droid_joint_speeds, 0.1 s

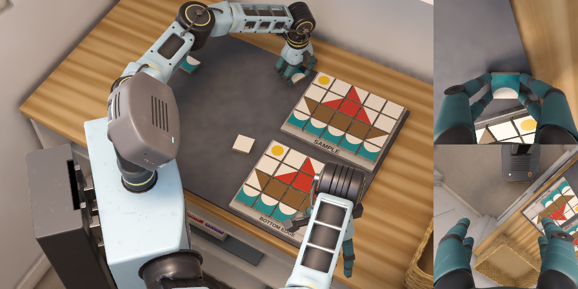R joints -28 135 56 115 -47 89 145, 372 -175 335, 0 0 -100, 0 100 0, 112, tips 19 -66 131, 19 66 131, -19 66 131, -19 -66 131. L joints 84 55 -106 54 -81 71 20, 536 481 25, 0 0 -100, 93 37 0, 42, tips 18 28 131, 19 -29 131, -19 -29 131, -19 29 131. Torso joints 695. Base. Camera 76 -668 1509, 10 54 -83, 97 -24 -4

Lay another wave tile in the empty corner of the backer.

[0.01, -0.01, 0.00, 0.01, 0.00, 0.00, 0.00, 0.00, 0.000, 0.000, 0.000, 0.000, 0.000, 0.000, 0.000, 0.000, 0.000, 0.000, 0.000, 0.000, 0.07, 0.06, 0.00, 0.10, -0.03, 0.06, 0.04, 0.76, 0.000, 0.000, 0.000, 0.000, 0.000, 0.000, 0.000, 0.000, 0.000, 0.000, 0.000, 0.000, 0.000, 0.000, 0.000, 0.00]
